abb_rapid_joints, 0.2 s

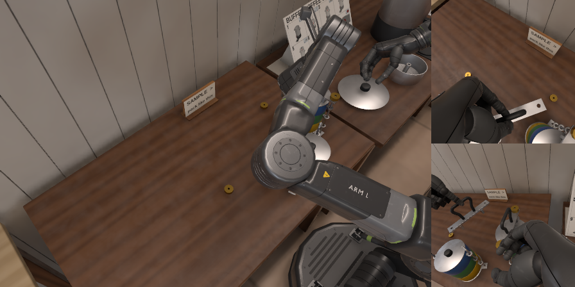R joints 69 74 -41 135 96 -60 78, 359 -139 271, -17 74 -65, 98 7 -17, 20, tips 15 29 124, 21 65 125, 4 64 125, -12 65 121, -27 68 110. L joints 111 27 -81 100 87 -101 145, 491 52 276, 11 -52 -85, -41 -80 44, 0, tips 15 -36 124, 16 -55 126, 7 -45 65, -10 -42 58, -22 -41 52. Torso joints 248. Base. Camera 181 647 883, 43 -40 -81, -70 -72 -1
T_ROB_R: MoveAbsJ [68.6,73.8,-41.5,135.4,96.0,-60.4,78.1], vmax, fine, tool0;
T_ROB_R: g_MoveTo 20.3;
T_ROB_R: Set_thumb [14.8,29.1,124.5];
T_ROB_R: Set_index [21.3,64.6,125.0];
T_ROB_R: Set_middle [4.0,64.2,124.8];
T_ROB_R: Set_ring [-12.4,65.0,121.4];
T_ROB_R: Set_little [-27.1,67.5,109.5];
T_ROB_L: MoveAbsJ [110.6,27.1,-81.4,99.9,86.7,-101.1,144.8], vmax, fine, tool0;
T_ROB_L: g_MoveTo 0.0;
T_ROB_L: Set_thumb [14.9,-35.8,124.4];
T_ROB_L: Set_index [16.0,-55.5,126.2];
T_ROB_L: Set_middle [6.5,-44.6,64.7];
T_ROB_L: Set_ring [-10.4,-41.5,57.9];
T_ROB_L: Set_little [-21.6,-40.9,52.5];
Set_torso [247.7];
Set_base [0.0,0.0,0.0];

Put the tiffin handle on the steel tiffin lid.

T_ROB_R: MoveAbsJ [68.2,73.9,-41.7,135.4,95.8,-60.1,77.9], vmax, fine, tool0;
T_ROB_R: g_MoveTo 20.7;
T_ROB_R: Set_thumb [14.9,29.1,124.5];
T_ROB_R: Set_index [21.4,65.4,125.0];
T_ROB_R: Set_middle [4.0,64.3,124.8];
T_ROB_R: Set_ring [-12.5,65.1,121.4];
T_ROB_R: Set_little [-27.0,67.7,109.5];
T_ROB_L: MoveAbsJ [112.0,31.7,-80.2,105.5,90.2,-99.7,136.6], vmax, fine, tool0;
T_ROB_L: g_MoveTo 0.4;
T_ROB_L: Set_thumb [15.3,-42.1,122.7];
T_ROB_L: Set_index [17.0,-47.2,123.6];
T_ROB_L: Set_ring [-9.7,-41.2,58.2];
T_ROB_L: Set_little [-21.2,-40.9,52.3];
Set_torso [249.0];
